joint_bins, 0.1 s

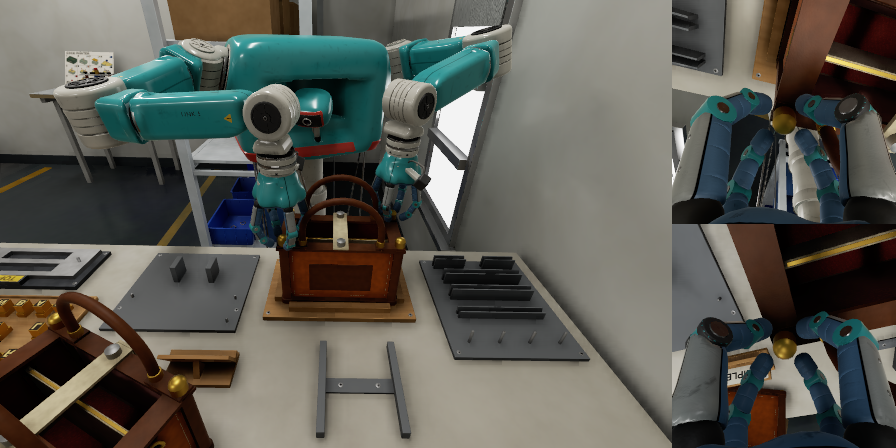R joints 70 49 -61 99 83 -95 54, 472 -202 992, 0 0 -100, 99 13 0, 30, tips 0 -22 123, 22 0 123, 0 22 123, -22 0 123. L joints 97 28 -90 83 -78 76 20, 462 31 992, -1 0 -100, 61 -79 0, 30, tips 0 21 123, 21 0 123, 0 -22 123, -22 0 123. Torso joints 492. Base. Camera 928 -299 1306, -78 34 -53, 39 92 3

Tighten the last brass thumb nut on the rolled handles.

128 128 128 128 128 128 128 61 128 128 128 128 128 128 128 128 128 128 128 128 128 128 128 128 128 128 128 60 128 128 128 128 128 128 128 128 128 128 128 128 128 128 128 128
